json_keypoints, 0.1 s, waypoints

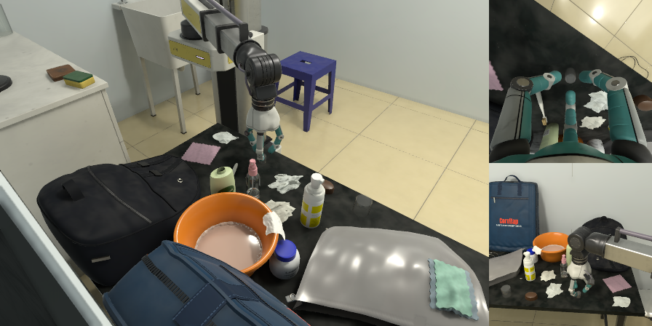R 371 630 793, 0 0 -100, 0 100 0, 34, tips 0 -25 146, 21 12 146, -22 13 147. Camera 920 1086 1343, -55 -53 -64, -67 74 -3
{"arm": {"points": [370.8, 630.2, 912.7, 370.9, 603.6, 792.6, 370.9, 657.3, 792.7], "thumb": [0.0, -24.9, 146.2], "index": [21.2, 12.0, 146.0], "middle": [-21.8, 12.7, 146.9]}}

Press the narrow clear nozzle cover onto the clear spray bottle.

{"arm": {"points": [371.0, 630.3, 891.5, 371.1, 603.8, 771.5, 371.1, 657.3, 771.5], "thumb": [0.0, -25.1, 146.3], "index": [21.5, 12.1, 146.2], "middle": [-21.5, 12.1, 146.1]}}
